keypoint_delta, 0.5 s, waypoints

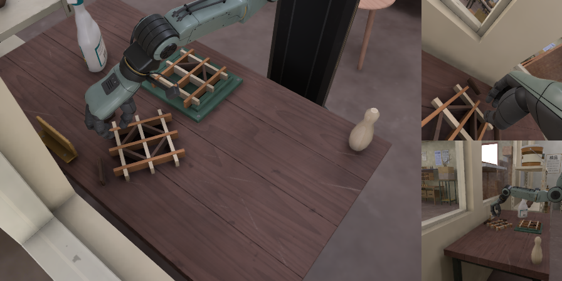R -242 690 554, -12 98 15, -87 -4 -49, 17, tips 20 38 148, 31 75 150, 8 75 149, -14 49 79. Base. Camera 777, -2 80 59, 100 2 0

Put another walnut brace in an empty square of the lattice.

R458516426509499506494496520t500500500i500501500m500501500r500500500 B500500500
